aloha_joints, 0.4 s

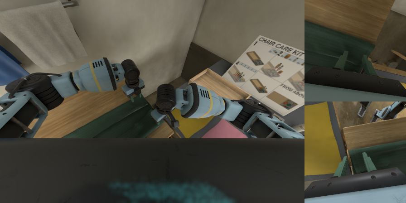R joints 77 22 -77 113 60 -100 44, 370 -49 844, 0 0 -100, -66 75 0, 44. L joints 94 24 -89 87 75 -84 -75, 511 99 842, 0 1 -100, 65 -76 -1, 44. Torso joints 451. Base. Head 0 57. Camera 157 0 1351, 54 0 -84, 0 -100 0
[1.643, 0.413, -1.554, 1.514, 1.303, -1.462, -1.313, 0.40, 1.337, 0.387, -1.350, 1.978, 1.039, -1.753, 0.761, 0.40, 0.451, 0.000, 0.000, 0.000, 0.001, 1.001]

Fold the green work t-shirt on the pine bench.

[1.627, 0.339, -1.557, 1.351, 1.299, -1.419, -1.473, 0.40, 1.311, 0.315, -1.362, 1.888, 0.994, -1.732, 0.818, 0.40, 0.451, 0.000, 0.000, 0.000, 0.001, 1.001]
